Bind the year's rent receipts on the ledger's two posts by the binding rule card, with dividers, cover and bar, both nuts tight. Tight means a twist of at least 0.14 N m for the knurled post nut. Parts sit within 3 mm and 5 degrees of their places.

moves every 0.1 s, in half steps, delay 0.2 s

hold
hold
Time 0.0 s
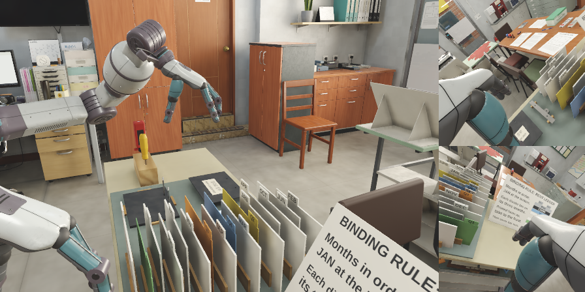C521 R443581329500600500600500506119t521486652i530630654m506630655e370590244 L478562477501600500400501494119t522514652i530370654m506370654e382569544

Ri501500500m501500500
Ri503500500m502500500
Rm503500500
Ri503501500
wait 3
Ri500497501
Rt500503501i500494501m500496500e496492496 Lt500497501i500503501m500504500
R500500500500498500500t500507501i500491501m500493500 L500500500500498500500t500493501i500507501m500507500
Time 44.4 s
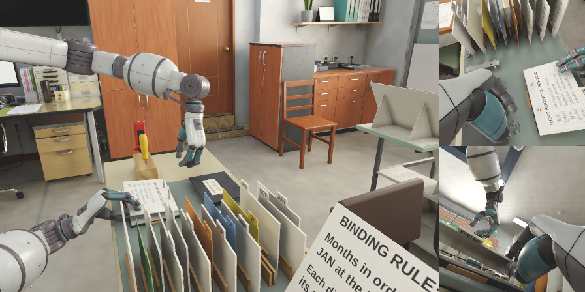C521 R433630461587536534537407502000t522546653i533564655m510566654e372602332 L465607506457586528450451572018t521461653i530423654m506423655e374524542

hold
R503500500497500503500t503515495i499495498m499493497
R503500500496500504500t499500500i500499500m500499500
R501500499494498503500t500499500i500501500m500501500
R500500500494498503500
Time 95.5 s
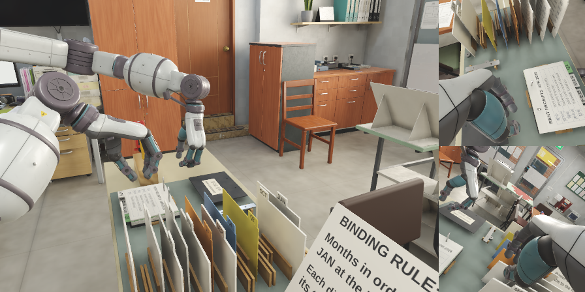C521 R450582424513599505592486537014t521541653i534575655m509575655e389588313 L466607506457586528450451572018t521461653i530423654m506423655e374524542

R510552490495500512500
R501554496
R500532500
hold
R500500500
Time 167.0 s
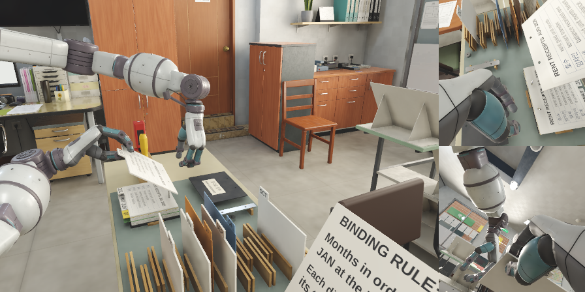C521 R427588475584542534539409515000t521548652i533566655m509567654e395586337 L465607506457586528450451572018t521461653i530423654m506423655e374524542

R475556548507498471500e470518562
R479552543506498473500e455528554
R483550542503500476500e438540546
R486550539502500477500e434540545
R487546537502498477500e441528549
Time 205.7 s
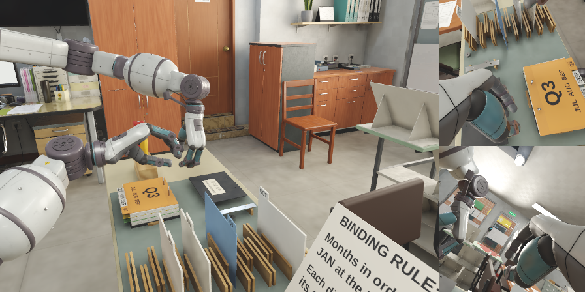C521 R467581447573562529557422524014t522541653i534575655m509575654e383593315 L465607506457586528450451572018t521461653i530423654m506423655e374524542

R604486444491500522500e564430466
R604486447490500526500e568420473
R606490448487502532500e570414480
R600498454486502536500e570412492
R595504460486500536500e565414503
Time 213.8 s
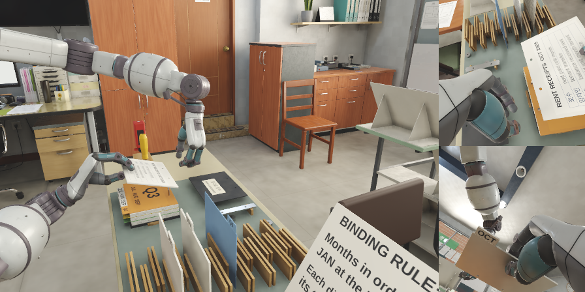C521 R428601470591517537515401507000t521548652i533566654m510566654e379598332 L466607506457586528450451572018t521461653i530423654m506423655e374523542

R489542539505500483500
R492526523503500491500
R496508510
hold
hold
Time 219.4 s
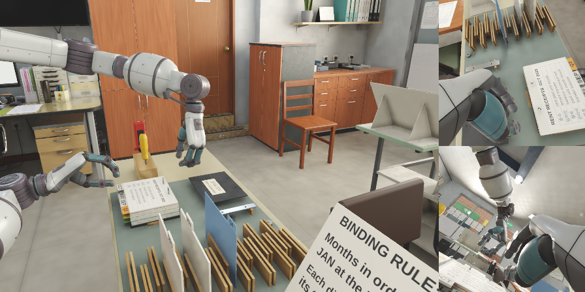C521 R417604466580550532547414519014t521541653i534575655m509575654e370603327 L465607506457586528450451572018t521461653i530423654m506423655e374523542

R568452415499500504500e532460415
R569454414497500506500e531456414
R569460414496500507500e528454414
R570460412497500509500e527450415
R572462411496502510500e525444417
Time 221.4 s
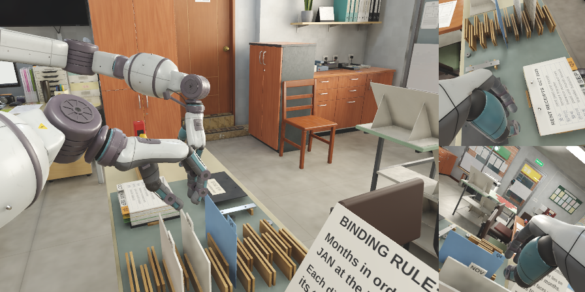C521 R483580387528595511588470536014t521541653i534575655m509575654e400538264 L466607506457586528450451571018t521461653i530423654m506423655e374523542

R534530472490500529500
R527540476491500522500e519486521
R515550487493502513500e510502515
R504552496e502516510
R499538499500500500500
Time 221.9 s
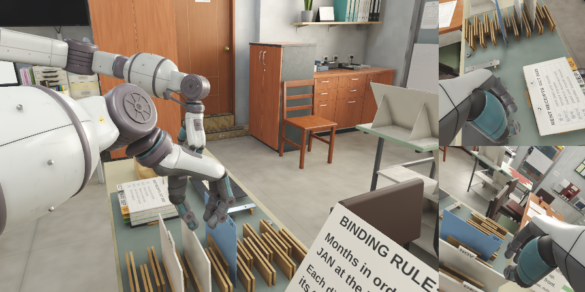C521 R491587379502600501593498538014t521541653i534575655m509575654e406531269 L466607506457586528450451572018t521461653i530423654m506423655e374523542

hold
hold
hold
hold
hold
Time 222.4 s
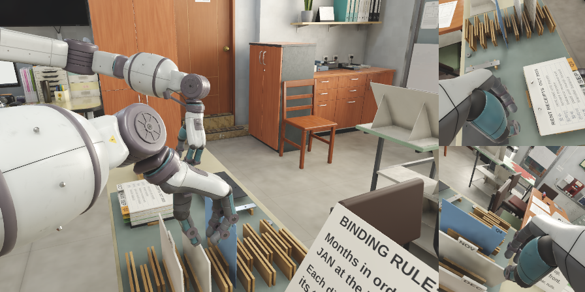C521 R491594378500600500593499538014t521541653i534575655m509575654e406533270 L466606506457586528450451572018t521461653i530423654m506423655e374523542

R499518499
R497536497
R496550499
R499546499
R500546500
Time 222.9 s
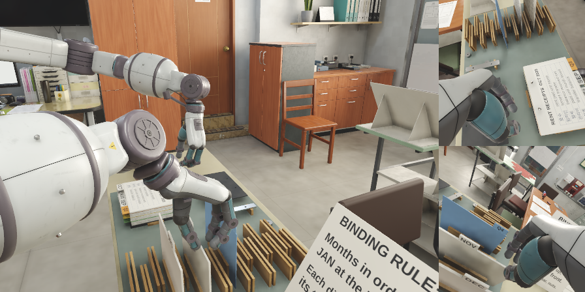C521 R491598378500600500593500537014t521541653i534575655m509575654e406535270 L465607506457586528450451572018t521461653i530423654m506423655e374524542

R500540500e497512506
R499526501
hold
hold
hold
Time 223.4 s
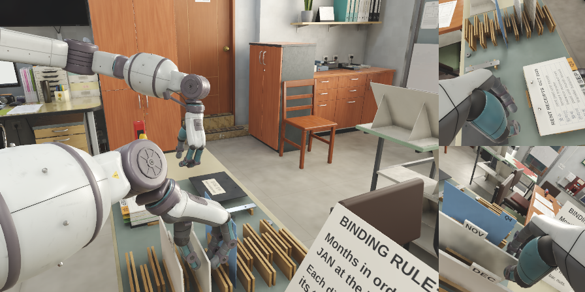C521 R491608378500600500593500537014t521541653i534575655m509575654e405539271 L466607506457586528450451572018t521461653i530423654m506423655e374523542

R500500500t500501500i500498500m500499500
Rt500505500i500495500m500496500
Ri500495500
Rt500505500i500494500m500496500
Rt500504500i500494500m500496500
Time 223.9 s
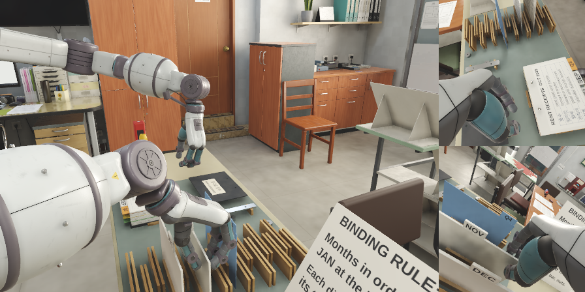C521 R491608378501600500593499537009t521543653i534572655m509573654e405539271 L466607506457586528450451572018t521461653i530423654m506423655e374523542

Rt500504500i500494500m500496501
Rt500499500i500499499m500496500
Rt500501499i499498499m500498500
Rt501512496i498493497m499497497
Rt502522492i497488496m499493496
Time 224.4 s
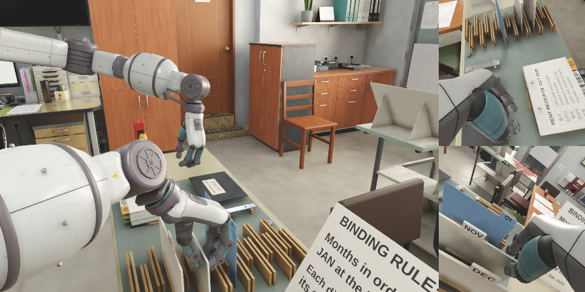C521 R491608378501600500593499537002t521545654i534567655m509568655e405539271 L465607506457586528450451572018t521461653i530423654m506423655e374523542

Rt503529489i497485494m499489494
Rt503527489
hold
R501500501i496485494m498490495
hold
hold
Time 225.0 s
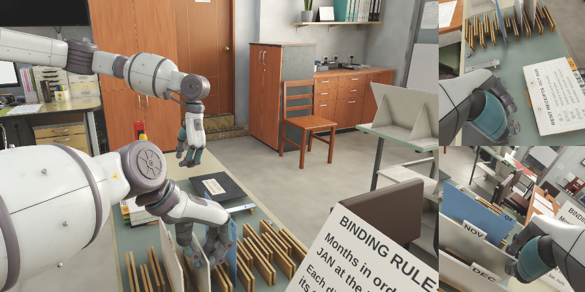C521 R491608378501600500593499537000t522548653i535566655m510567653e405539271 L466607506457586528450451572018t521461653i530423654m506423655e374523542

R500498500
R500486500
R500472500
R500454500
R499442501
R497430506
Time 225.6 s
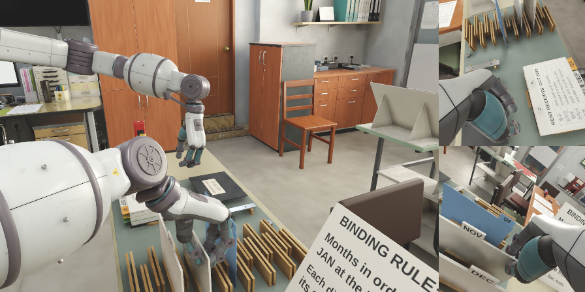C521 R491605378501600500593499537000t521548653i535566655m509567653e405538271 L466607506457586528450451572018t521461653i530423654m506423655e374523542

R495422514e514462499
R491412527e521458506
R487404537e526458513
R485400543e528460520
R482396546e529458524
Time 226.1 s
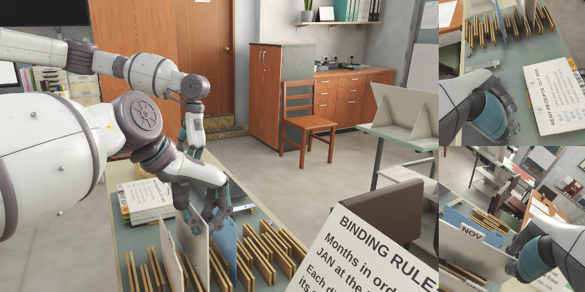C521 R490587381501600500593499537000t521548653i535566655m509567654e408530270 L466607506457586528450451572018t521461653i530423654m506423655e374523542

R476398552503500497500e526460524
R471412555504500493500
R458446560508500480500
R449482561512500470500
R443512559514500464500
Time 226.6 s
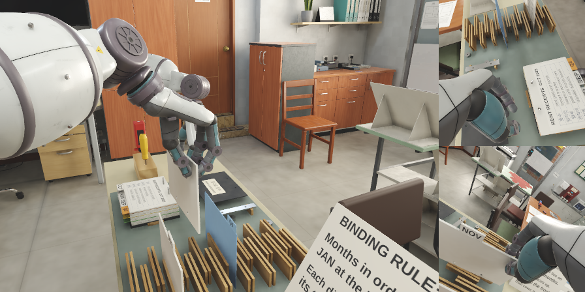C521 R484562393504600501593496537000t521548653i535566655m509567654e414521276 L465607506457586528450451572018t521461653i530423654m506423655e374524542

R444520557516498463500
R446526556516498463500e483566512
R446532556516500463500e484572518
R446534556516500463500
R444540554516498463500
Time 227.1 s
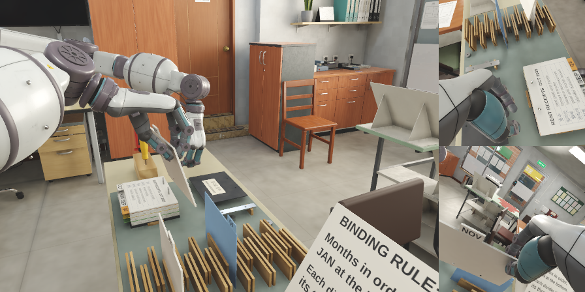C521 R472562408533594513587465535000t521548653i535565655m509568654e412533278 L465607506457586528450451572018t521461653i530423654m506423655e374524542

R444542554516498463500
R444544554516500463500e467594538
R444550554516500463500e466592542
R443554556514500461500e461592545
R440564556514498461500e455592548
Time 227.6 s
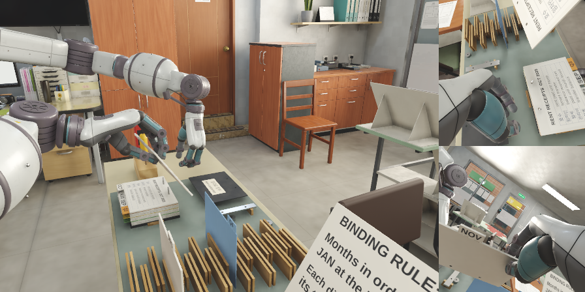C521 R460570423560576524571435528000t521548653i535565655m509568654e406554286 L466607506457586528450451572018t521461653i530423654m506423655e374523542

R440566556515498460500e455586551
R441572555516498463500e457580555
R444574554516500465500e460572561
R450570554514500467500e463562567
R454566553516500468500e467554571
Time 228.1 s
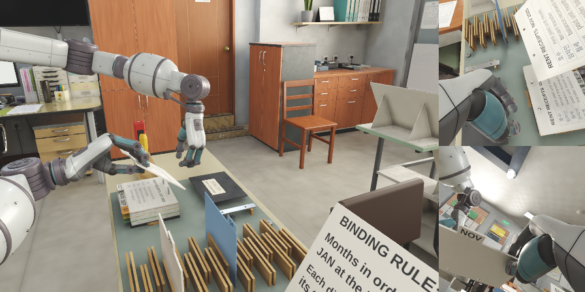C521 R447584437581549532545413518000t520548653i535565655m509569654e396576298 L465607506457586528450451572018t521461653i530423654m506423655e374524542

R461564551515500473500e473548573
R468562549515500475500e476542576
R478554550516500480500t505526489m499487493e478536580
R484552550516502482500e475532583
R488546549515502484500e476528582
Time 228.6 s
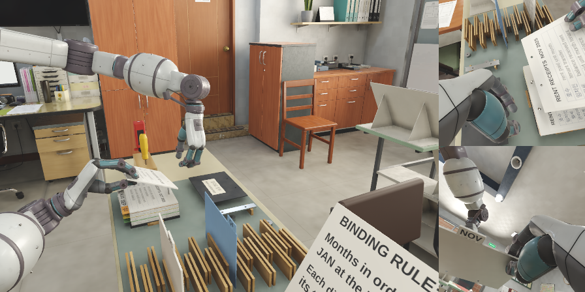C521 R436599450591521536521402506000t520549653i534565655m509569654e388589316 L465607506457586528450451572018t521461653i530423654m506423655e374524542

R489542541512502487500e477524574
R494524524
hold
R500500500501500501500
hold
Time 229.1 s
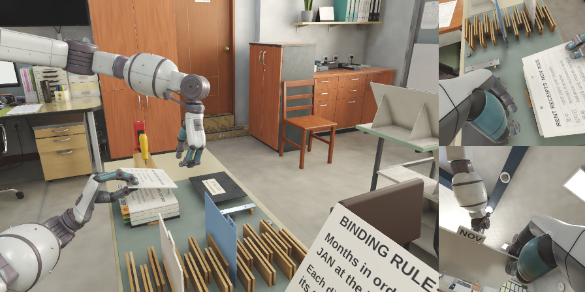C521 R433610461593505536507400494000t520549653i535565655m510569654e383596335 L466607506457586528450451572018t521461653i530423654m506423655e374524542

Rt506525490m498486493
R500500500
R500508500506502503500
R500516500513502504500
R499520501516502504500
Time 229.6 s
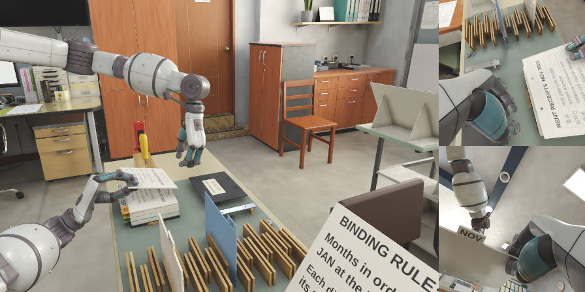C521 R433610461593505536508401494000t521549653i535565655m509569654e382596335 L466607506457586528450451572018t521461653i530423654m506423655e374523542

R499518501513502504500
R499512501509502503500
R500504500504502501500
hold
hold
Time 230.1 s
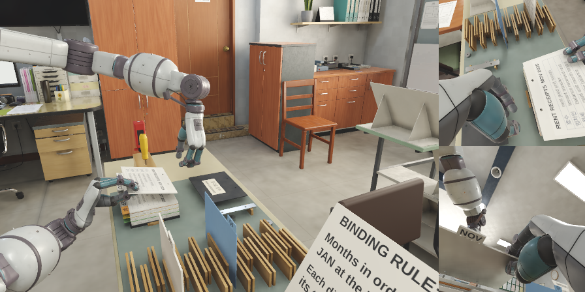C521 R433614461593504535511402483000t521549653i535565655m509569654e378599339 L465607506457586528450451572018t521461653i530423654m506423655e374524542

R500502500499500501500
R500504500
R499508499497500500500
R499510499
R500514500
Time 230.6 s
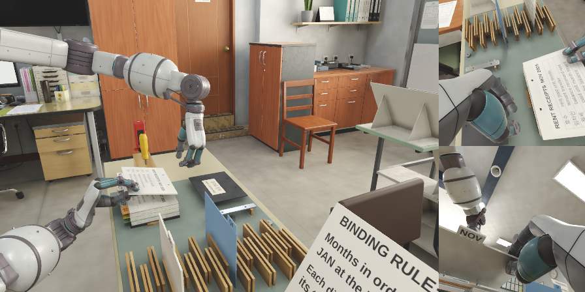C521 R433614461594505535511402484000t521549653i535565655m509569654e378599339 L466607506457586528450451572018t521461653i530423654m506423655e374523542

R500514500
R500510500
hold
hold
hold
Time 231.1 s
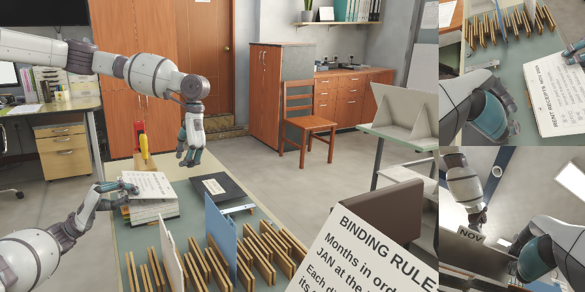C521 R433617461594505535511402485000t521549653i535565655m509569654e377599340 L465607506457586528450451572018t521461653i530423654m506423655e374524542

R500498500499500504500
R500498500496500510500
R500498500494500519500
R500500500492500523500e503498476
R503502500490500526500
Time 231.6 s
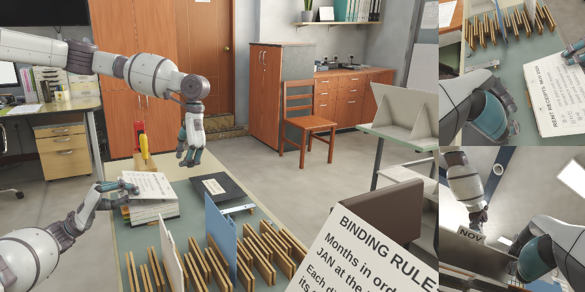C521 R433617461593509535514402486000t521549653i535565655m509569654e377600339 L466607506457586528450451572018t521461653i530423654m506423655e374523542

R503506500487500529500
R503506500488500527500
R501504501492500520500
R501502501495500512500
hold
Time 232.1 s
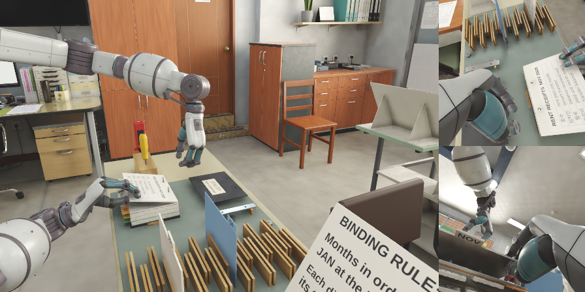C521 R433619461589533533536407495000t521548653i534564655m509569654e377600333 L465607506457586528450451572018t521461653i530423654m506423655e374524542

hold
Rt507527489
Rt505520493i497490496m499490495
R503500500499500501500t502507498i499497499m500496499
R503500500496498502500t500499500i500501500m500501500
R503500500494496503500
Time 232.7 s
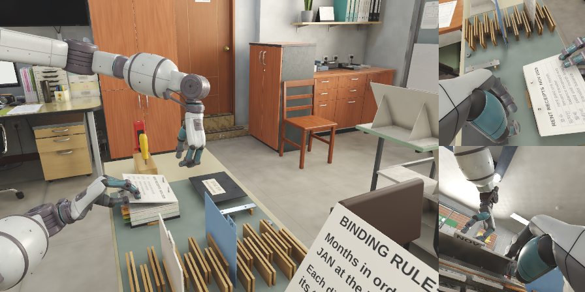C521 R433620461587538532541409497000t521547653i534564654m509569654e377600332 L465607506457586528450451572018t521461653i530423654m506423655e374524542

R501500501494496503500i500501500
R500500500494498503500t500500499i500501500m500502500
R500500500494498500500t500498499i500503500m500504500
R500498500494496500500t501495499i501509499m500506500
R500498500494496500500t501495500i499510500
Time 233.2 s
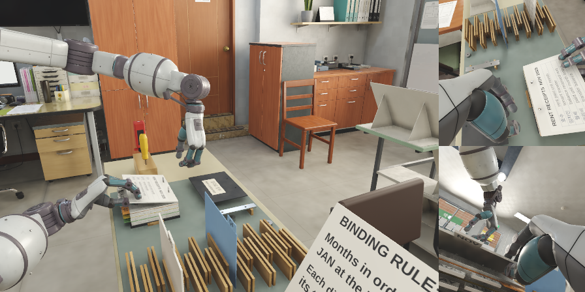C521 R433620461585541532543410503004t520544653i535566655m509570654e378599330 L466607506457586528450451572018t521461653i530423654m506423655e374524542

R499498499494496503500t501496500i499507500m500502500
R499500499494498503500
R500500500493498502500e511492494
R500498500494496500500i500499500
R500498500496496502500t501501500
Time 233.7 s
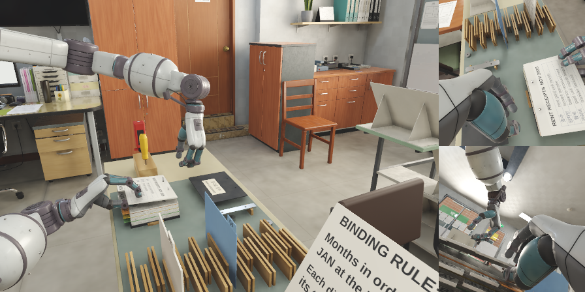C521 R433620461584544532544410509017t521538653i534576654m509575654e379598328 L466607506457586528450451572018t521461653i530423654m506423655e374524542

R499500499494498503500
R500500500494498503500t500502500
R500498500494496500500
R500498500494496500500t500502500
R499498499494496503500t500502500
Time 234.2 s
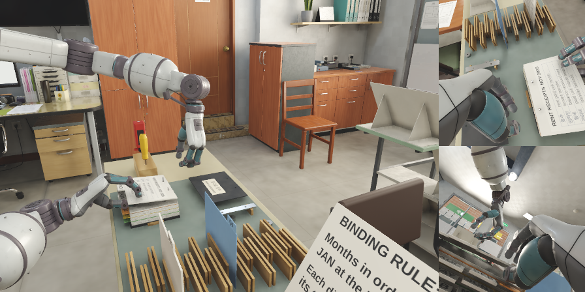C521 R433620461582547532545412514016t522539653i534575654m509575654e381596326 L466607506457586528450451572018t521461653i530423654m506423655e374524542

R488498495496498504500t500502500
R474500490496500504500t500502500
R463500484496500507500e489504482
R458498483497500509500t499502500e489504479
R457492482496500510500e488504478
